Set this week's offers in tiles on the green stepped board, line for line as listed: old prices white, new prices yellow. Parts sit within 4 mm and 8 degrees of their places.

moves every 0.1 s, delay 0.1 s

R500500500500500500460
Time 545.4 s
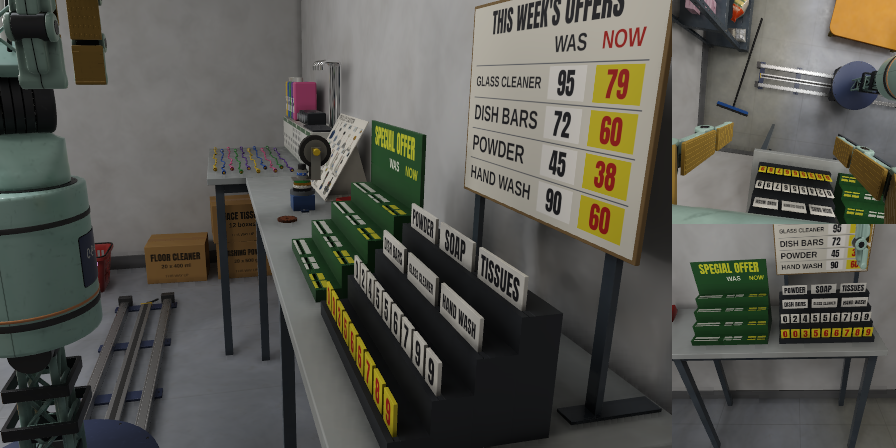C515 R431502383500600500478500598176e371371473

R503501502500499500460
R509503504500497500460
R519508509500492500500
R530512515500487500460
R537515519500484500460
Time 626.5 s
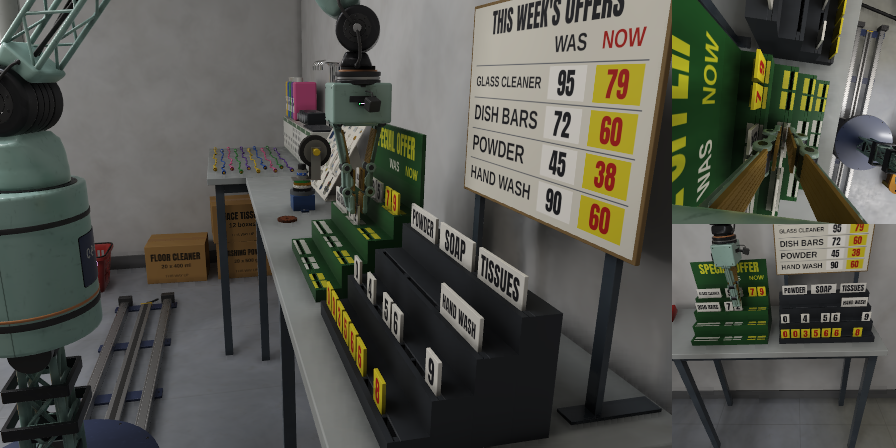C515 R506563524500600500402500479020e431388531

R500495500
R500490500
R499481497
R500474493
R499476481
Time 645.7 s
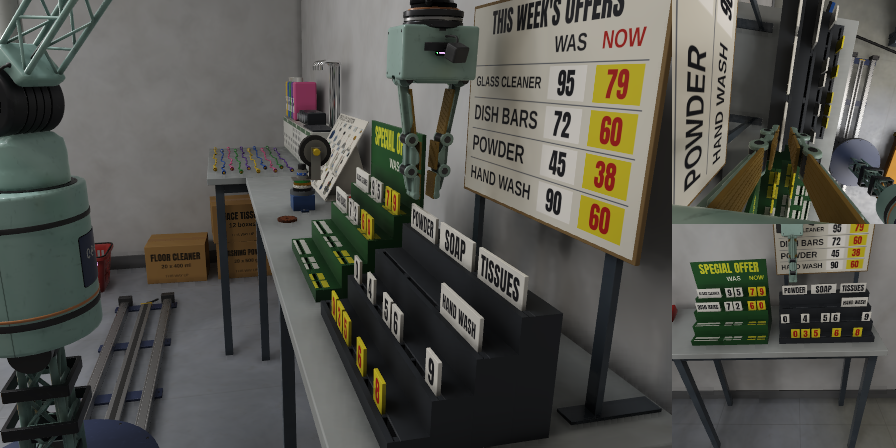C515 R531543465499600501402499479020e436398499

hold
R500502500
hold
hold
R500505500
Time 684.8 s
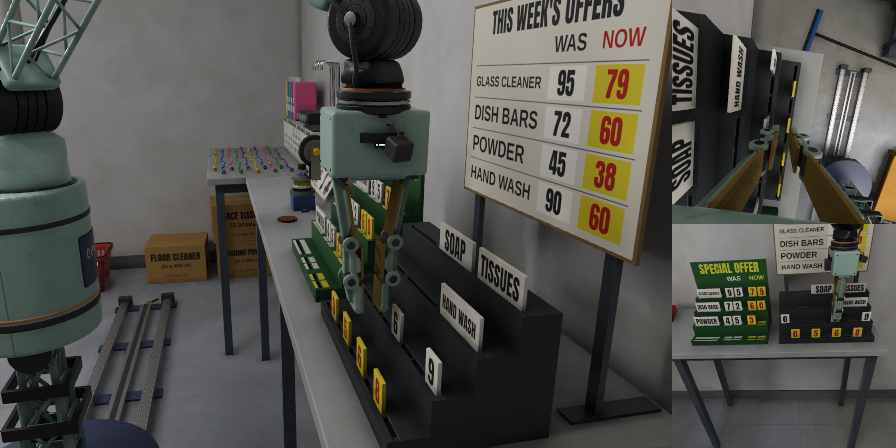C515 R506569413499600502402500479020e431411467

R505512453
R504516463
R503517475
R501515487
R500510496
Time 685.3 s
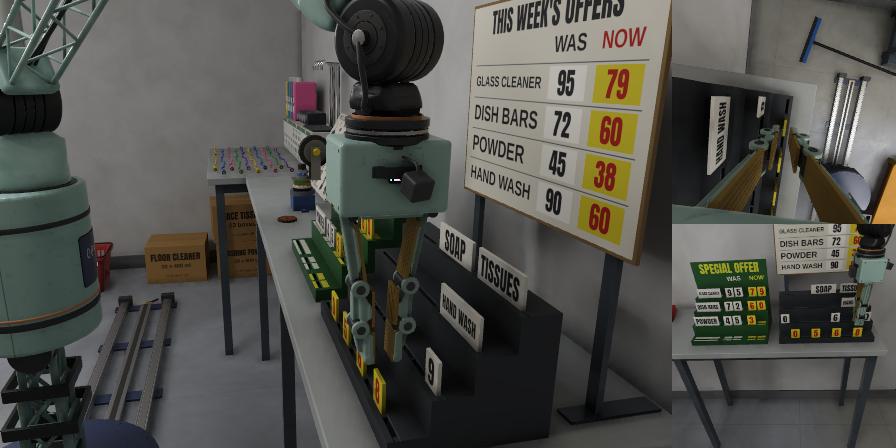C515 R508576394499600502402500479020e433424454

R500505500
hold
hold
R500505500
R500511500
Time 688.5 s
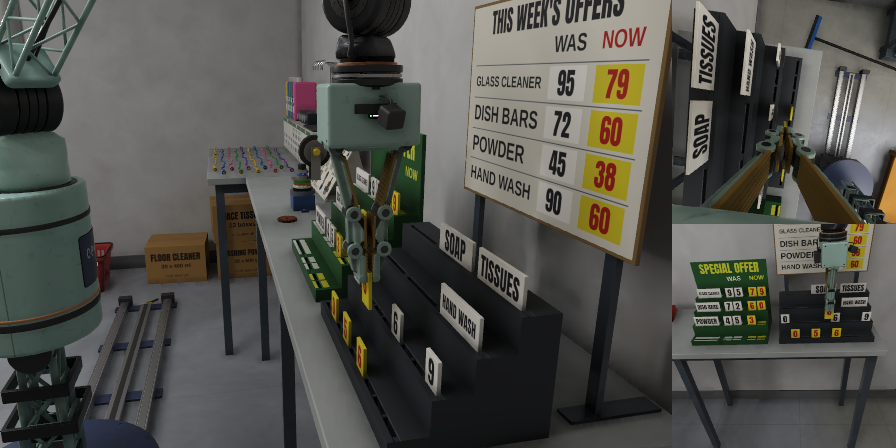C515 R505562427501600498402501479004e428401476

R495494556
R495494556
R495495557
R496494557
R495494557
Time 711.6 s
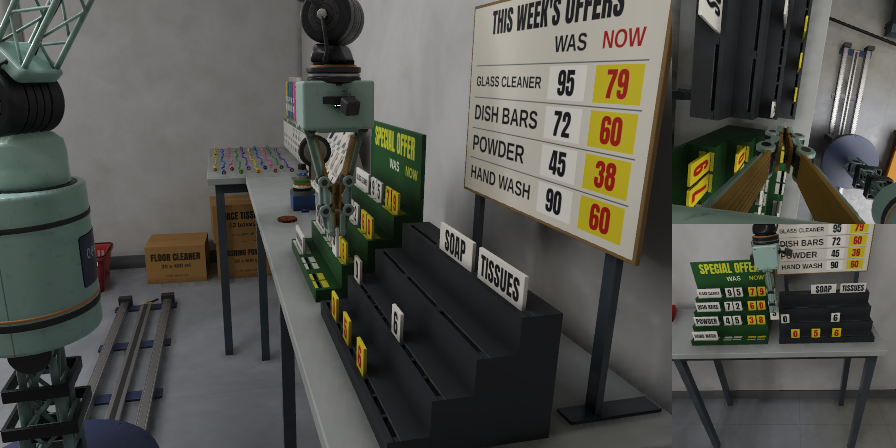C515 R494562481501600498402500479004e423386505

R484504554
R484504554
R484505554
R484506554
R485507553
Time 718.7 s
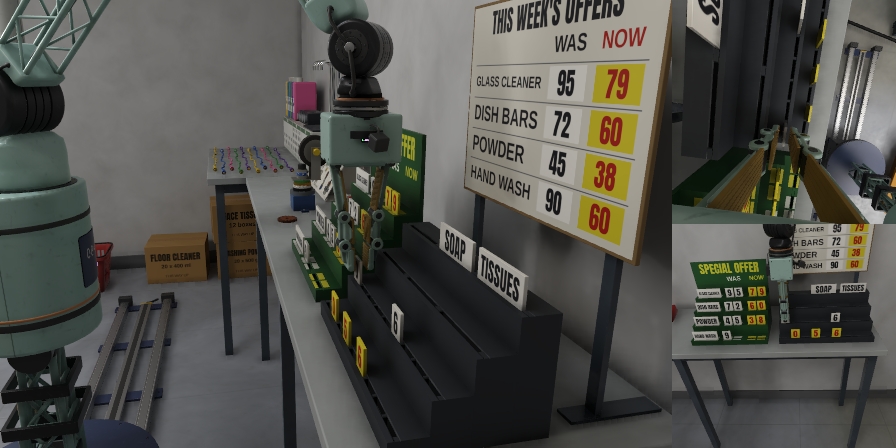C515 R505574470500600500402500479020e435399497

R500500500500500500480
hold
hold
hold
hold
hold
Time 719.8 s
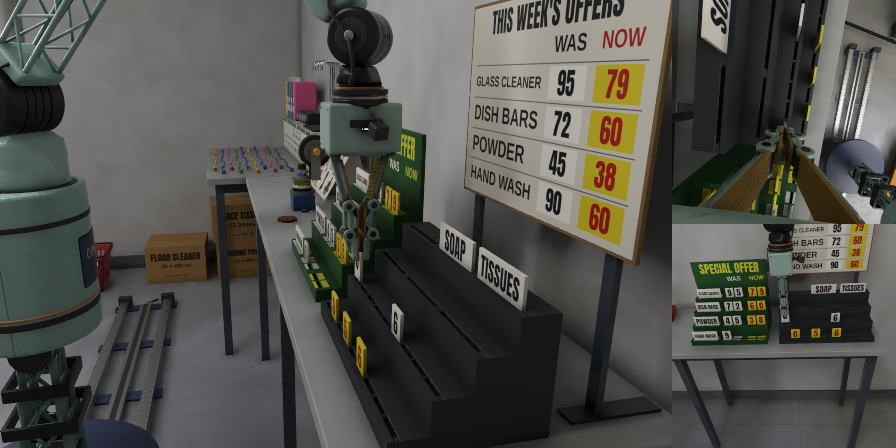C515 R505568470500600500402500479004e433396498

R496468509
R491479520
R485492534
R479503544
R477509549
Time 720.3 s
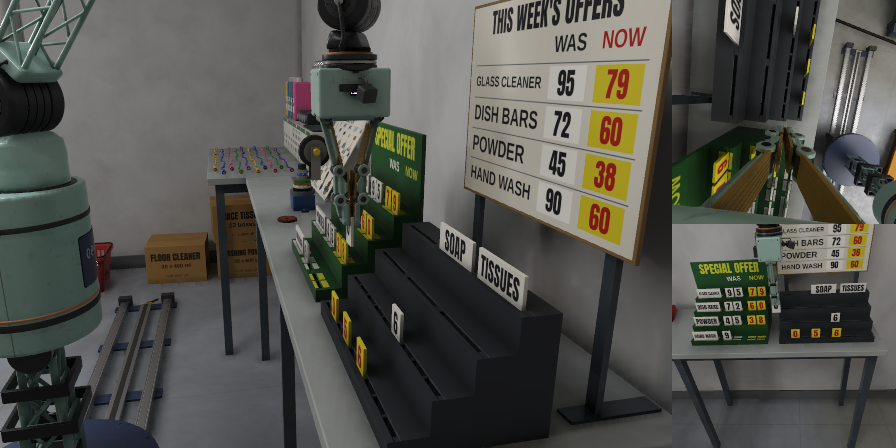C515 R500557480501600499402501479004e424387505

R476511550
R476512550
R476513550
R477514549
R480518544
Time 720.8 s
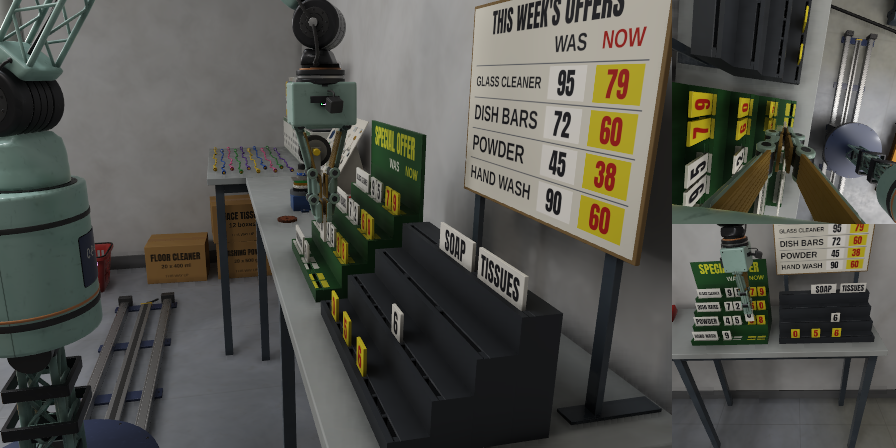C515 R487563506501600498402500479004e421382519

R484526534
R490532521
R496532508
R499526501
R500518499
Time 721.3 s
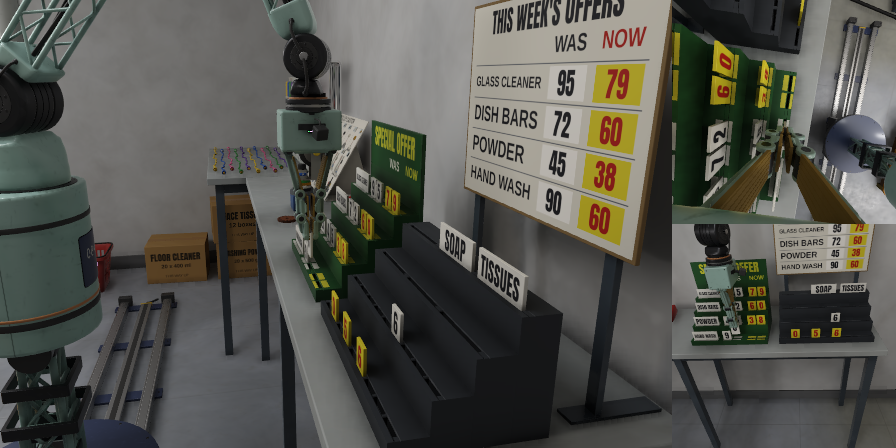C515 R481579519499600500402499479004e431388526

R500509500
R500503500
R500501500
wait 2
R500501500
R500502500
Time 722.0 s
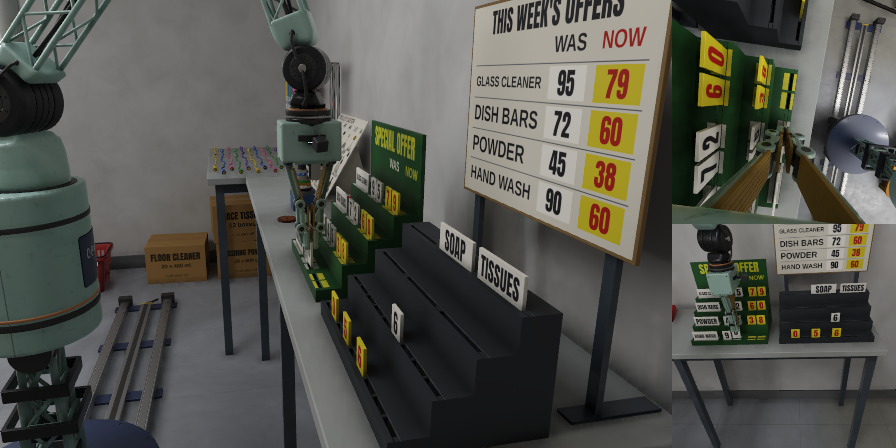C515 R481581519500600500402500479004e432389525

R500503500
R500504500
R500505500
R500505500
R500504500
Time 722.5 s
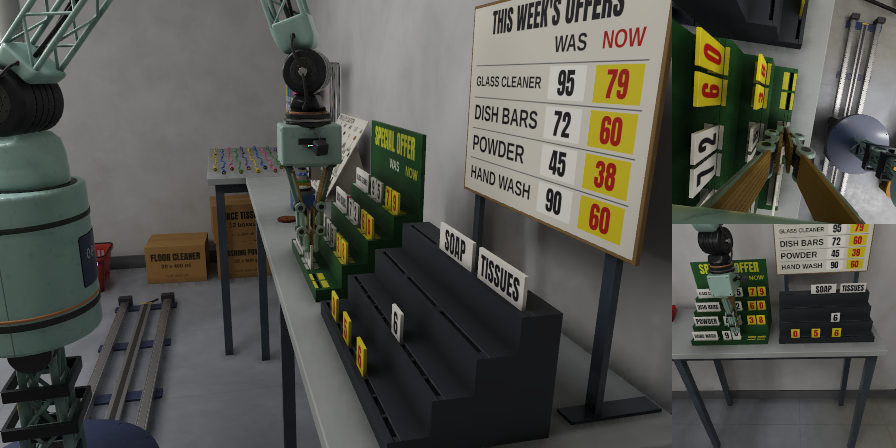C515 R481583519500600500402500479004e434391525

R500504500
R500505500
R500506500
R500504500
R500502500
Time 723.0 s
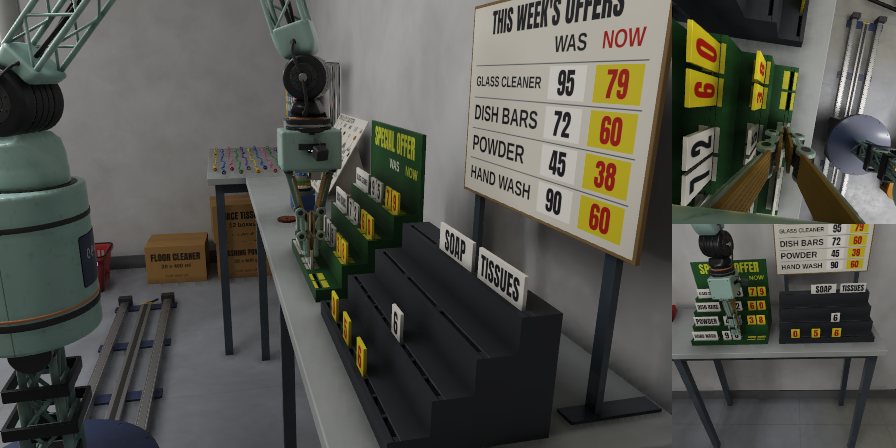C515 R481586519500600500402500479004e436392525

hold
hold
R500500500
hold
hold
hold
R500500500500500500514
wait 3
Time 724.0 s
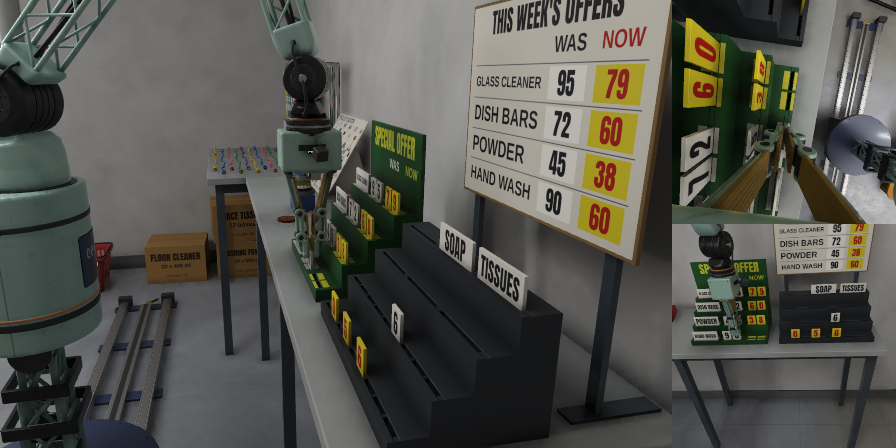C515 R481586519500600500402500479013e436392525

R500498500
R500493500
R500486499
R501476495
R503471487
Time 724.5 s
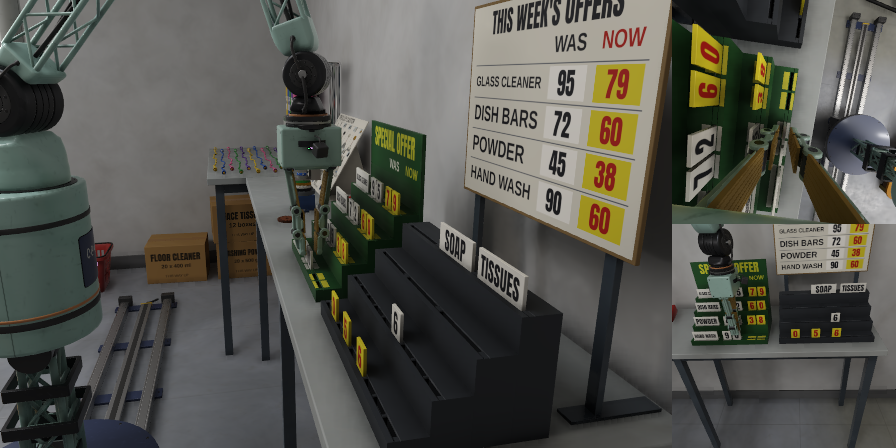C515 R481583518500600500402500479020e434390525

R506475472
R509484458
R511493449
R511497447
R511501446
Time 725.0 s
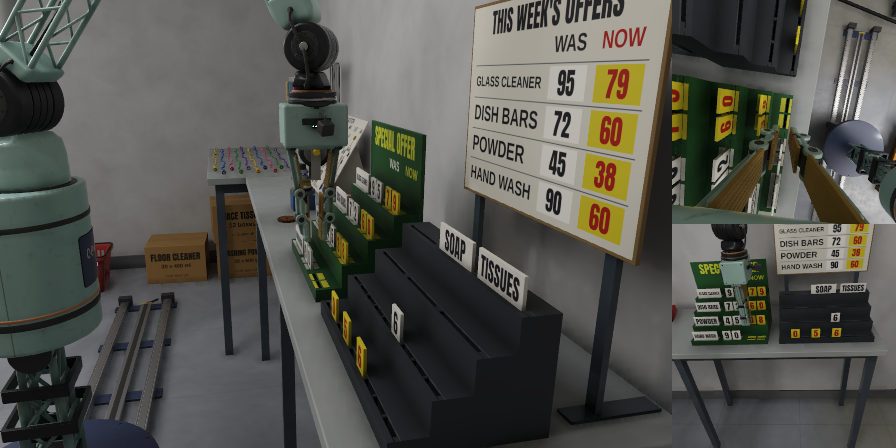C515 R485572503500600501402500479020e426386516

R511501446
R511500446
R511500446
R512501446
R512501446
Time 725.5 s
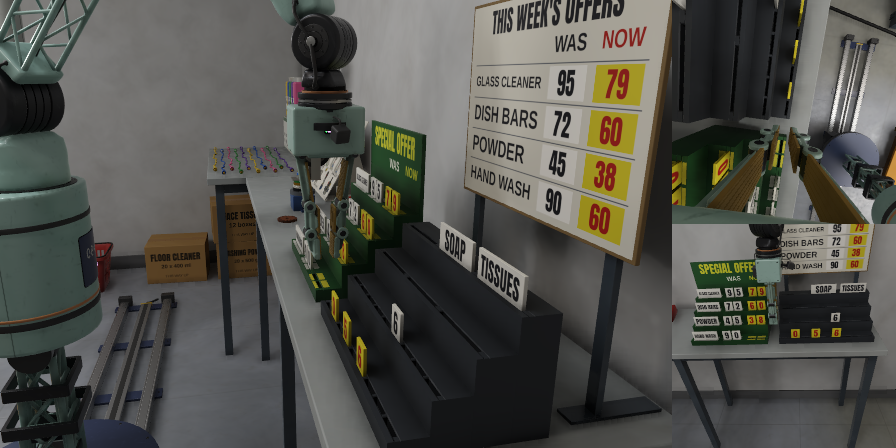C515 R491572475499600502402500479020e428391499

R511501446
R511501446
R511501446
R511501446
R512501446
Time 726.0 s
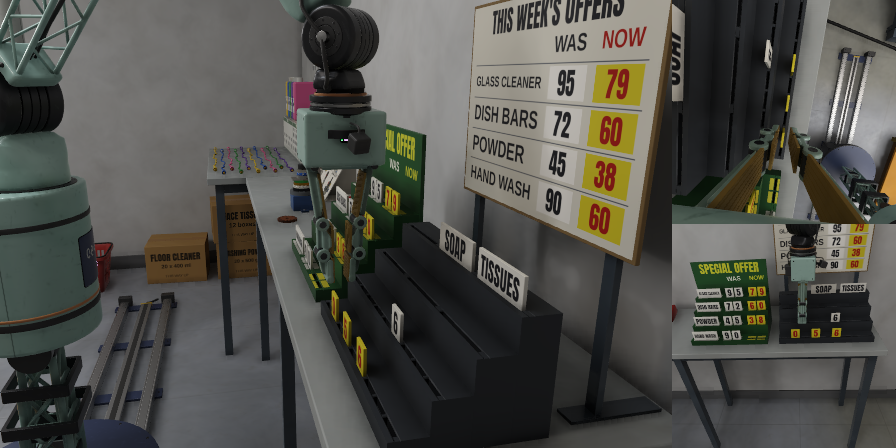C515 R497572447499600502402500479020e429399483

R511502447
R511504451
R509508457
R507512467
R505514478
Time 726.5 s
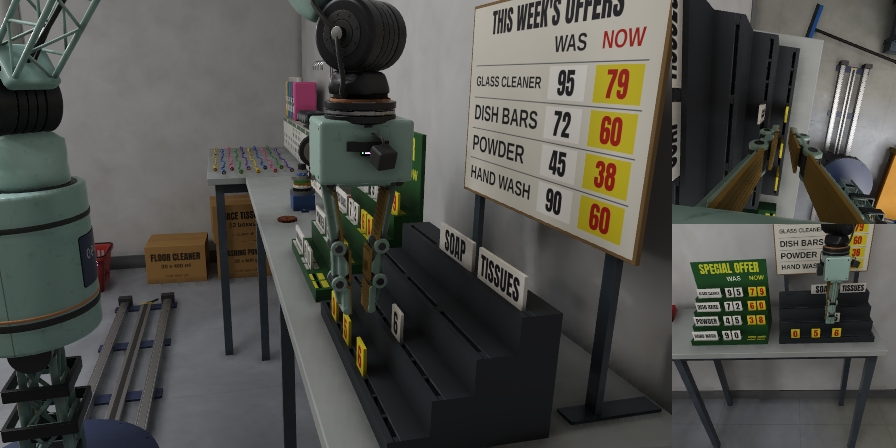C515 R503573420499600502402499479020e431410468

R503513489
R501509496
hold
R500501501
hold
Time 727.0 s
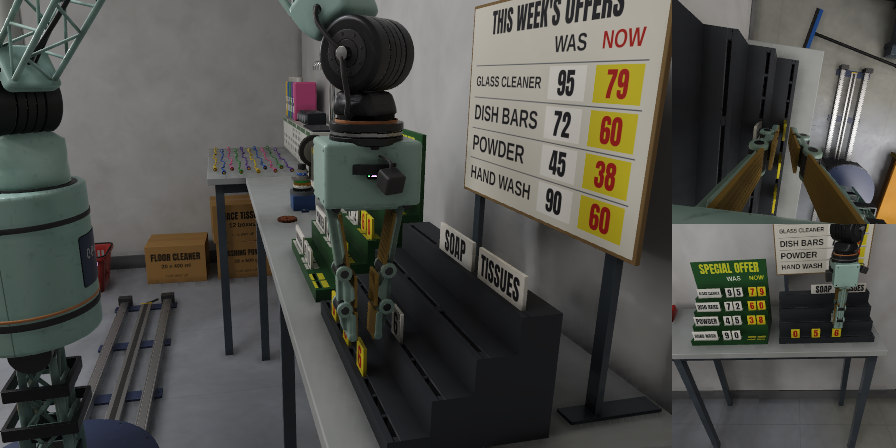C515 R504578414500600501402500479020e433415464

hold
R500505500
R500510500
R500515500
R499515500
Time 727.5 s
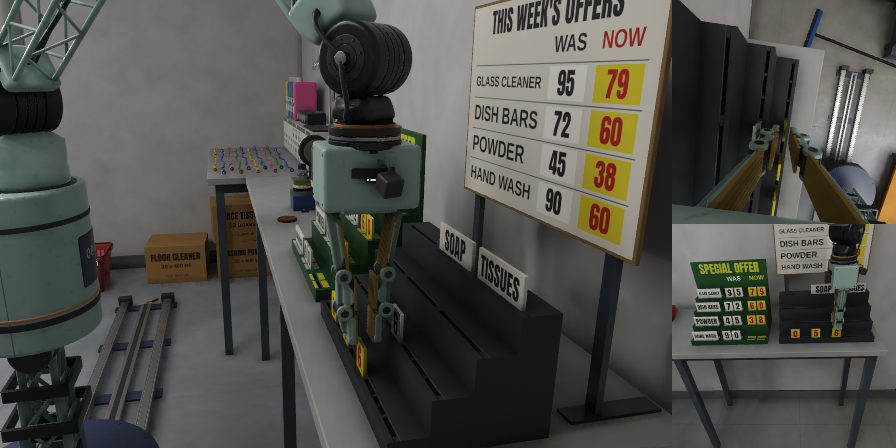C515 R504581414500600500402500479020e434416464

R499512500
R500507500
hold
hold
R500500500499500500480
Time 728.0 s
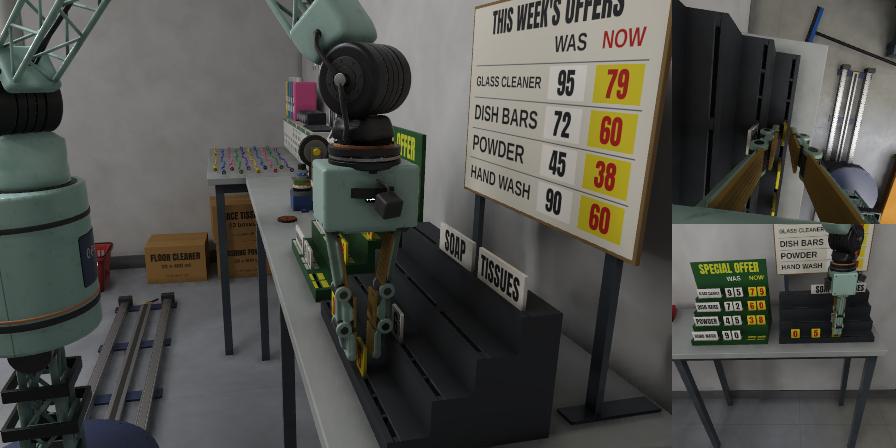C515 R504585414500600500402500479020e435418463

hold
R500500500500500500500
hold
hold
hold
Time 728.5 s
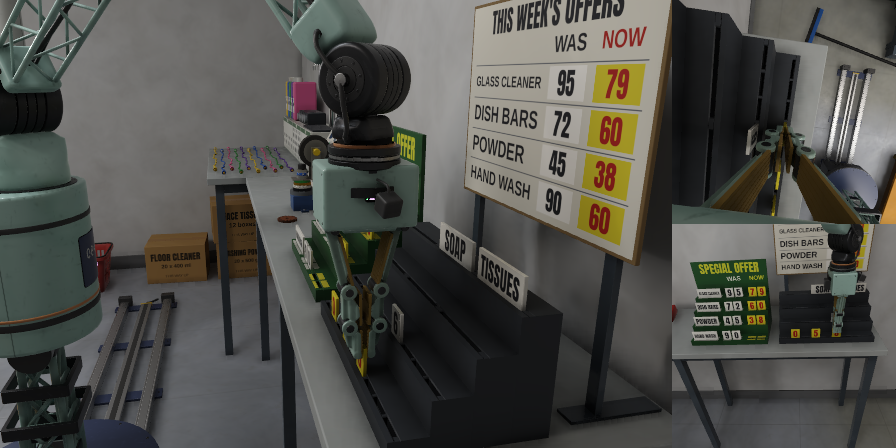C515 R504585414500600500402500479004e435418463

R500499500
R500493500
R500486500
R500473500
R500465501
R498464507
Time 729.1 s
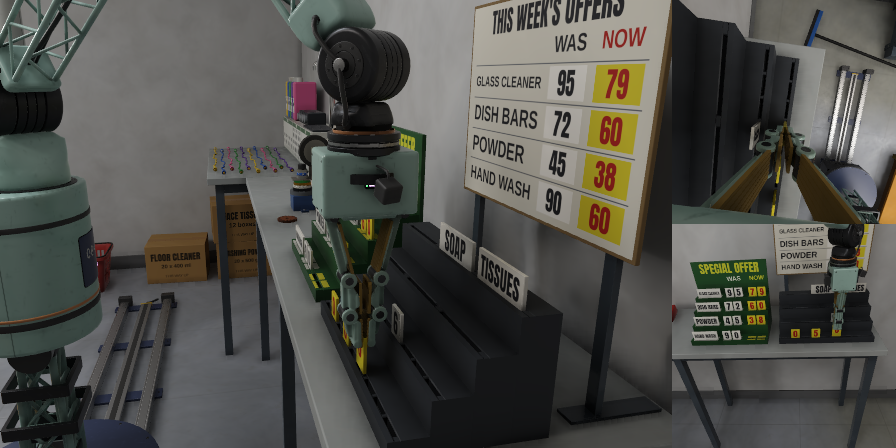C515 R504580414500600499402500479004e433414465

R497470515
R494480531
R491488545
R490495553
R488498555
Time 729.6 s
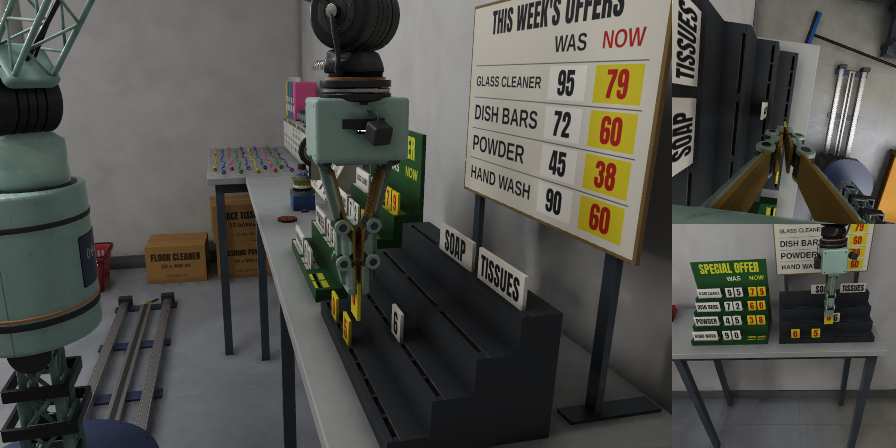C515 R501566429501600498402501479004e427400478

R488500556
R489500556
R488501555
R488500555
R489500555
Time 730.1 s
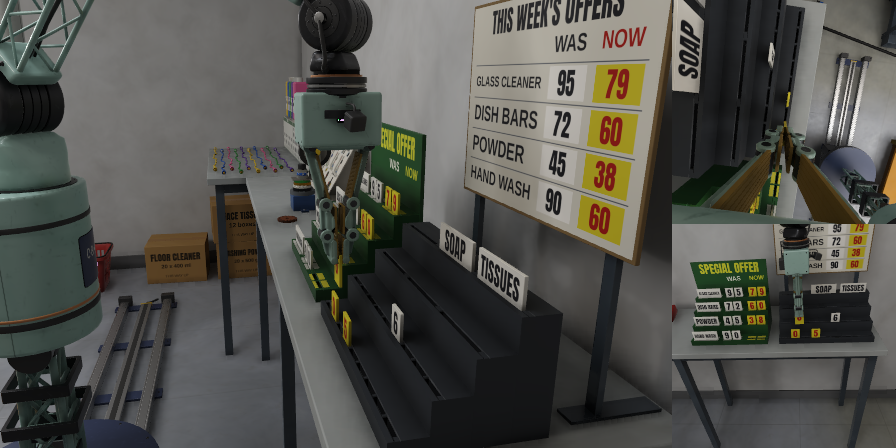C515 R495566455501600498402500479004e425392491

R489500556
R488501556
R489501555
R489503554
R490507551
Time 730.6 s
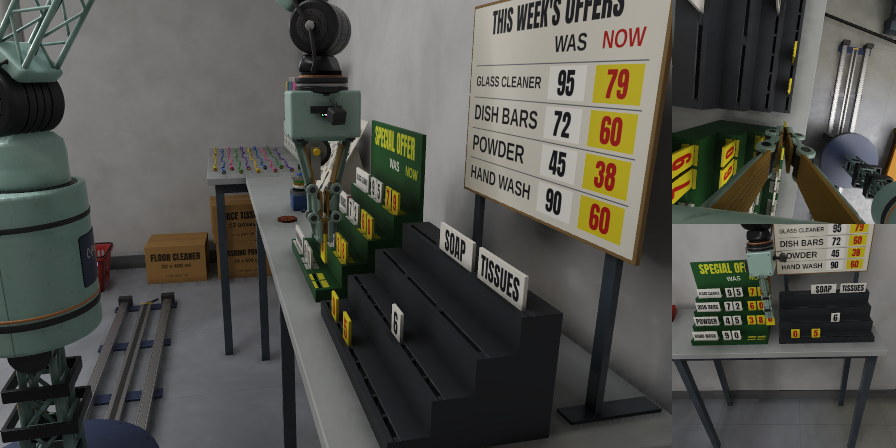C515 R489566484501600498402500479004e423385508

R492515541
R494521529
R497528514
R499528505
R501523500
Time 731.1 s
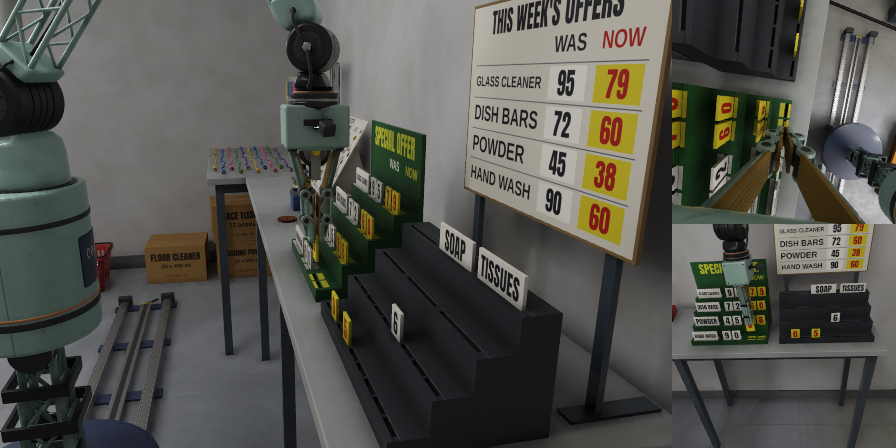C515 R485576503499600499402499479004e430389516

R500514500
hold
R500501500
hold
hold
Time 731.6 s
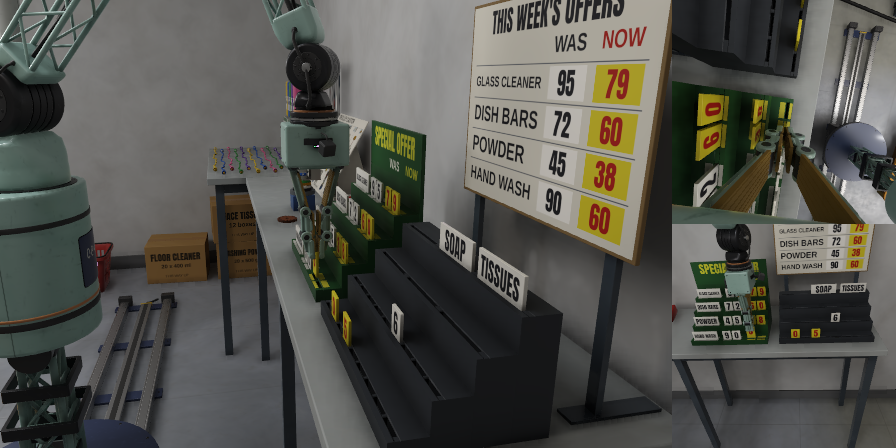C515 R485581503500600500402500479004e433391515

hold
R500501500
R500503500
R500504500
R500505500
R500505500
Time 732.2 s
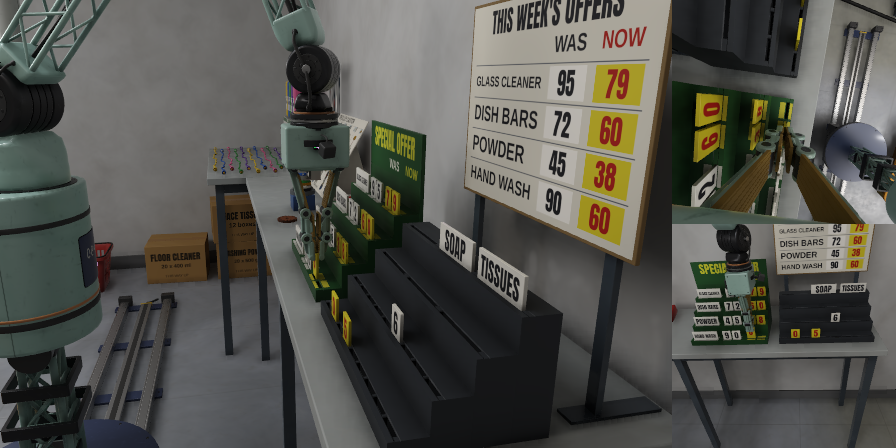C515 R485582503500600500402500479004e433392515

R500506500
R500506500
R500505500
R500505500
R500505500
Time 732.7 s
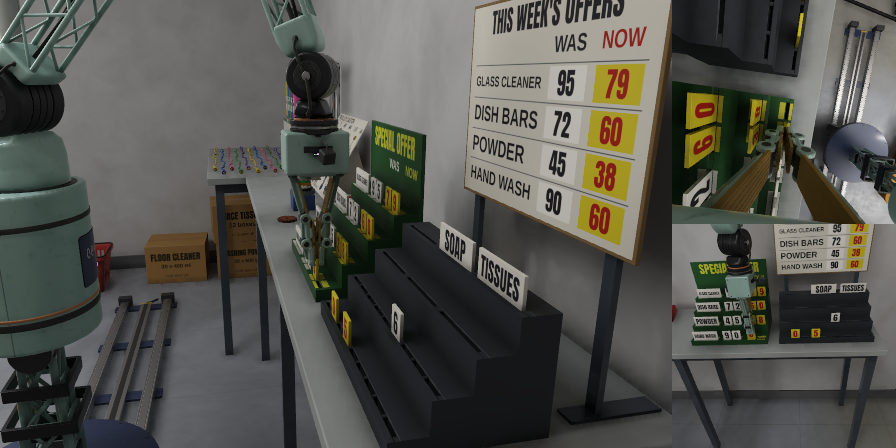C515 R485585503500600500402500479004e435394515

hold
hold
R500500500
hold
hold
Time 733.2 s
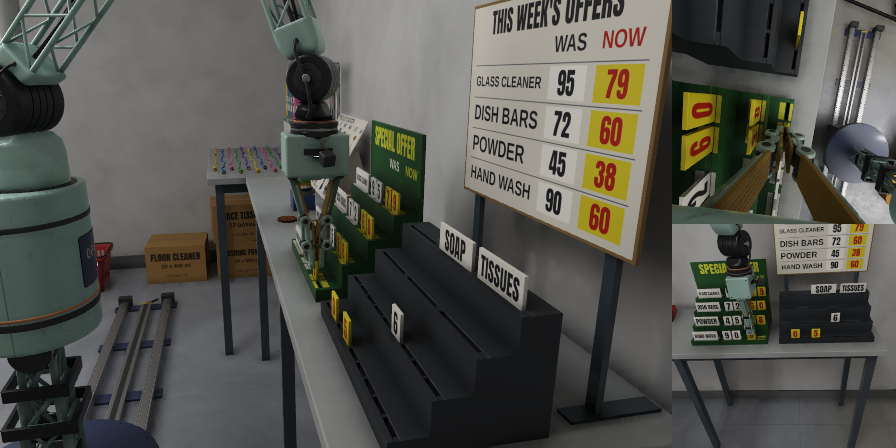C515 R485586503500600500402500479004e436394515

hold
R500500500500500500514
hold
hold
hold
hold
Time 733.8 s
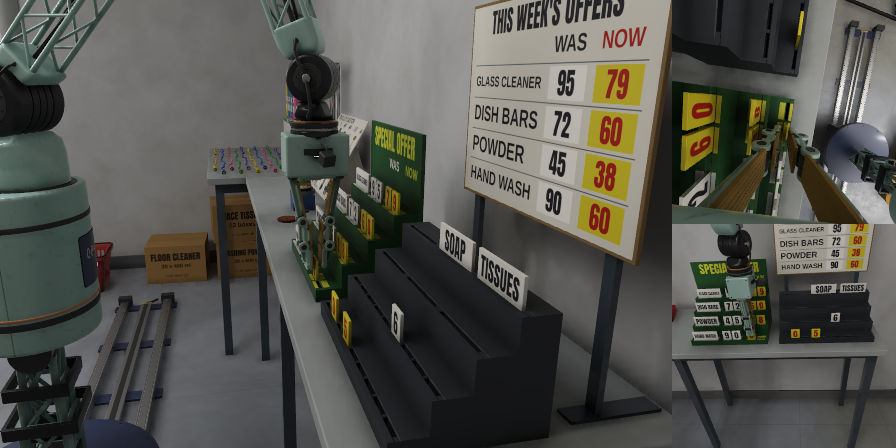C515 R485586503500600500402500479020e436394515

R500496500
R500490499
R500480497
R501471494
R504471482
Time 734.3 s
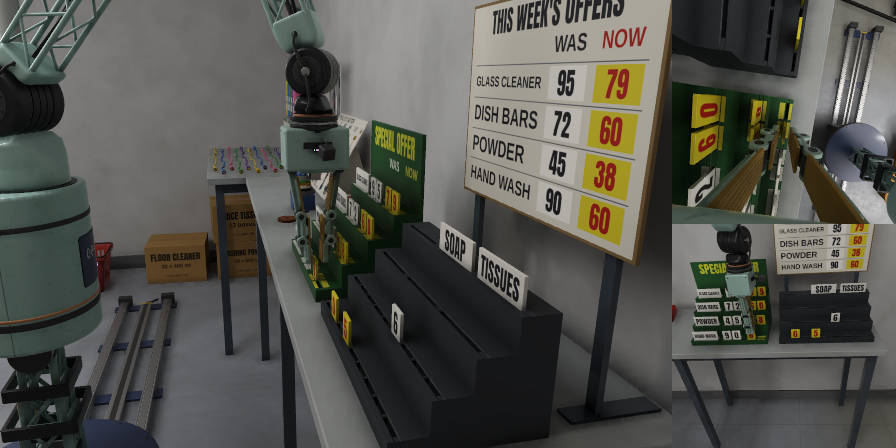C515 R485581503500600500402500479020e433391515

R507479467
R510491454
R511497448
R512500447
R512501446
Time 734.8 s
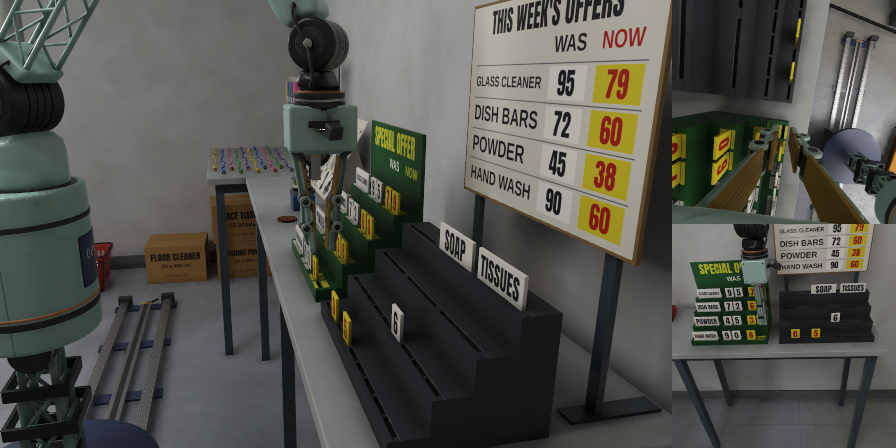C515 R489572485500600500402500479020e427389505

R510502449
R509504453
R508510463
R506515473
R503515485
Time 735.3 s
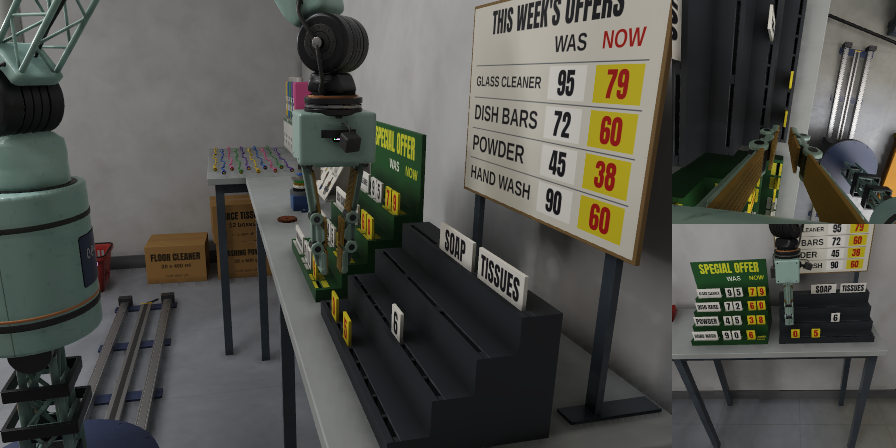C515 R494574460499600502402500479020e429396490

R501512494
R500506499
hold
hold
hold
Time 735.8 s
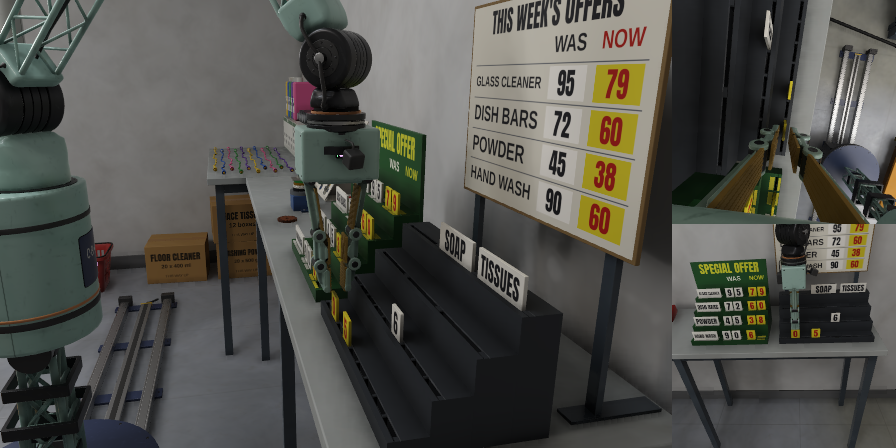C515 R495578456500600500402500479020e432399488

R500506500
R500511500
R500515500
R500514500
R500510500
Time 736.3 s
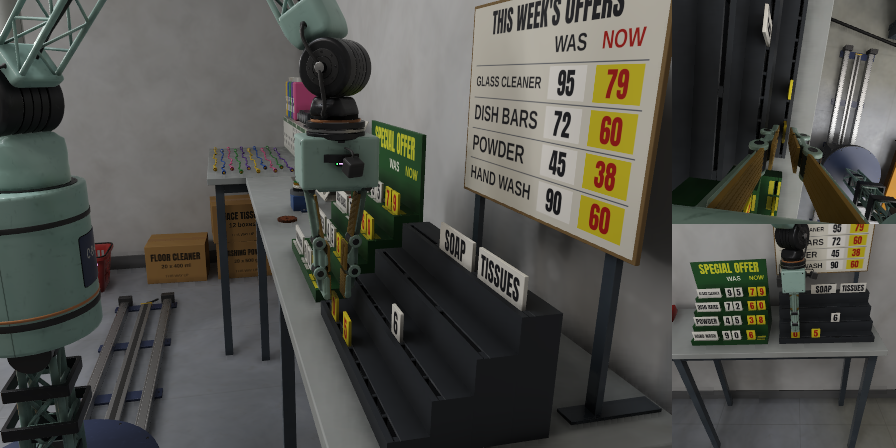C515 R495582456500600500402500479020e434402487

R500507500
hold
hold
hold
R500500500500500500480
hold
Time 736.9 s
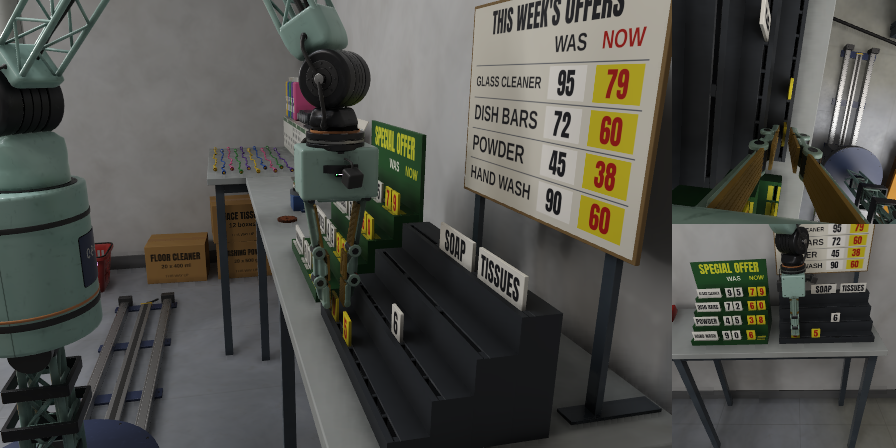C515 R495585456500600500402500479020e435403486

hold
hold
hold
hold
R500499500
R500494500
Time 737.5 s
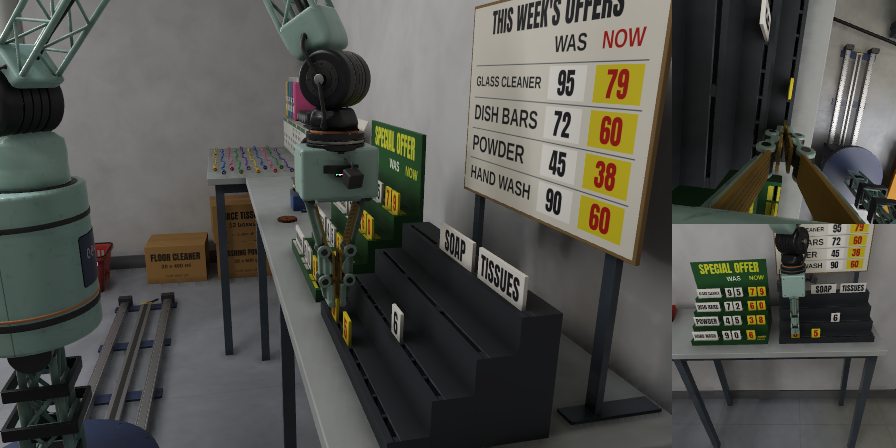C515 R495586456500600500402500479004e435403486

R500487500
R500475500
R500465501
R499462505
R498467511
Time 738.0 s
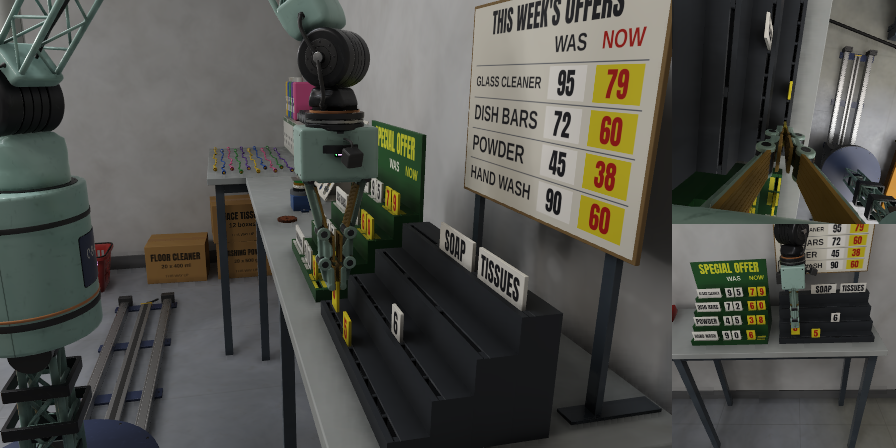C515 R495576457500600499402500479004e430397489

R495479525
R492488539
R490497549
R489500552
R490502551
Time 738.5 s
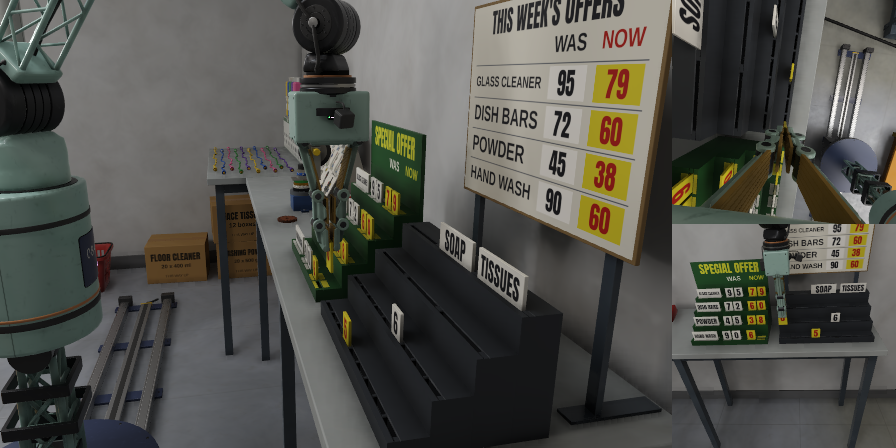C515 R492566472500600499402500479004e424388500

R491506546
R493516534
R495526521
R498530510
R499528503
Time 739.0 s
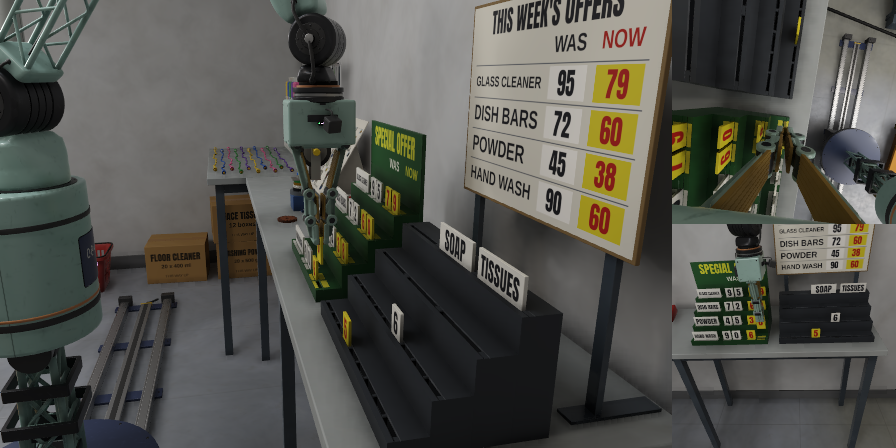C515 R487572492500600498402499479004e427387511

R500519500
R500512499
hold
R500502500
hold
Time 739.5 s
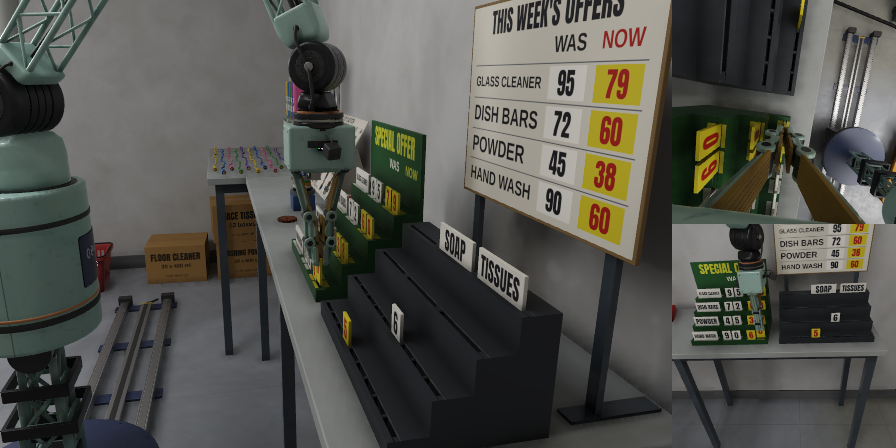C515 R487581493500600500402500479004e433393509

hold
hold
R500501500
R500503500
R500504500
R500505500
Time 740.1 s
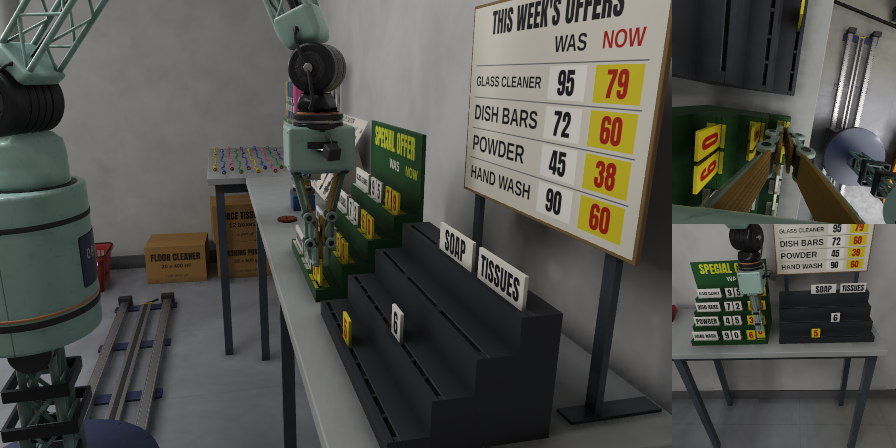C515 R487581493500600500402500479004e433393509

R500505500
R500505500
R500505500
R500505500
R500505500
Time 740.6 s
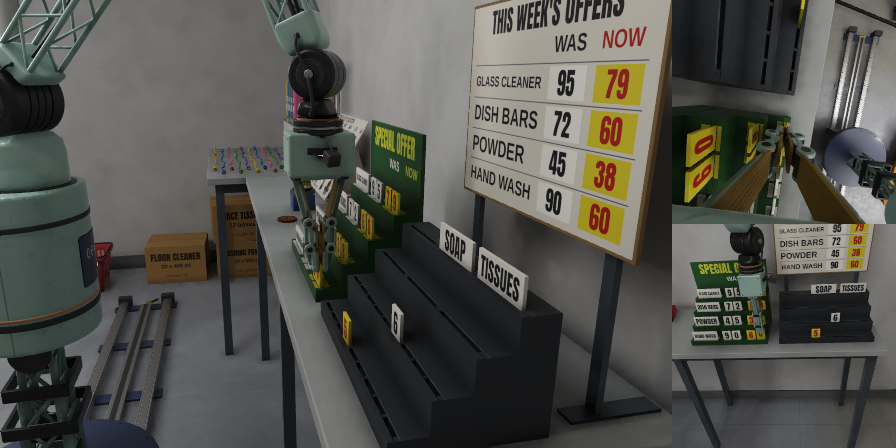C515 R487584493500600500402500479004e435395508

R500504500
R500503500
hold
hold
R500501500500500500514
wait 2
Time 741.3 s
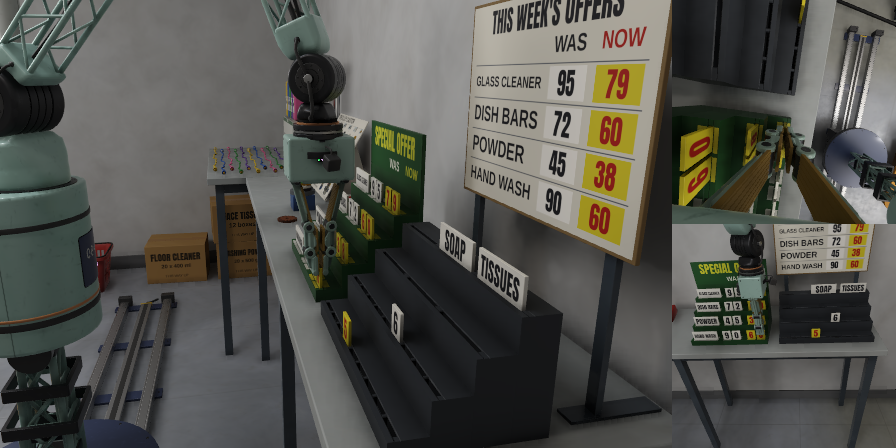C515 R487586493500600500402500479004e436396508

hold
hold
hold
R500497500
R500492500
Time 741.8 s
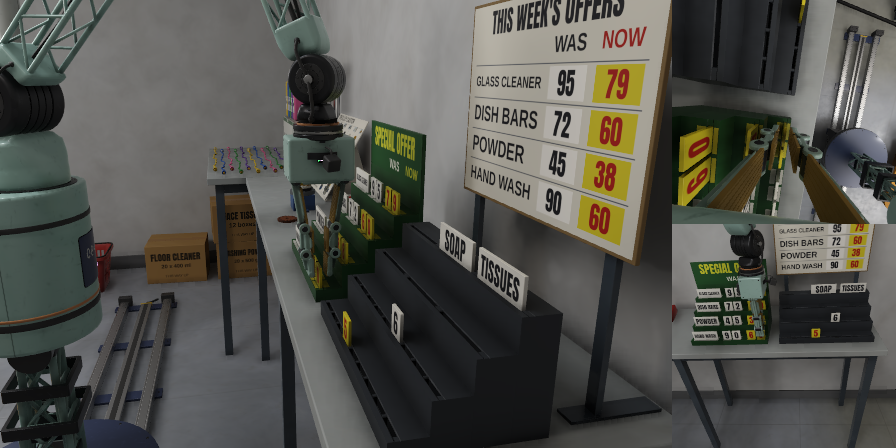C515 R487586493500600500402500479020e436396508

R499481501
R497468501
R488459504
R476458507
R466463510
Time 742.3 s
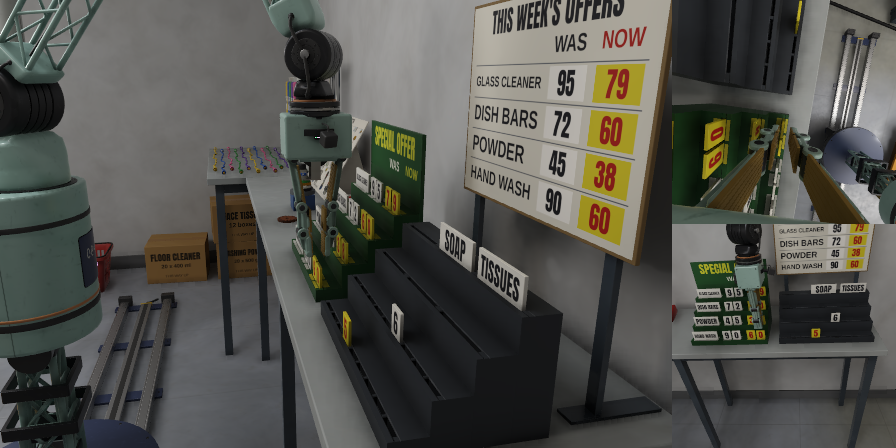C515 R484571494501600499402500479020e423384512

R459468512
R455473513501500501520
R452476513
R453477513
R456479513
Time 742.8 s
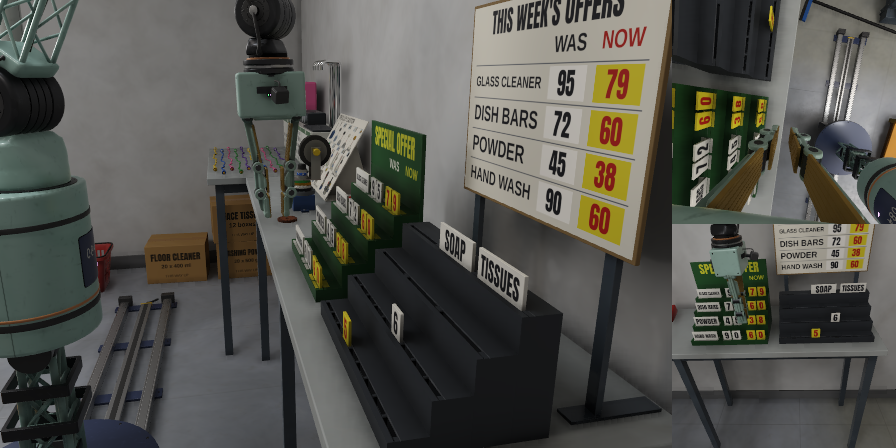C515 R464557499502600499402502479026e404371517

R462482511
R468486509
R477490507
R485494505
R493497502
